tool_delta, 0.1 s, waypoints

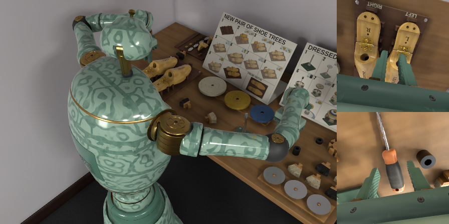R 412 1088 917, -4 100 -4, 67 -1 -74, 53. L -154 961 1326, 0 100 0, -71 0 71, 21. Base. Camera 1982, -4 71 71, 100 6 0

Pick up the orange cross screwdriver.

R498499510500499499500 L500500500501501499500 B500500500
